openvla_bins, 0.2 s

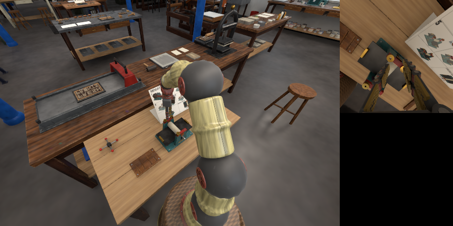R -14 11 937, 0 66 75, 13 -74 66, 39. Base. Head -29 48. Camera 898, 0 -66 -75

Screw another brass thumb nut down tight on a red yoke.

123 131 126 128 110 108 75 128 128 128 128 128
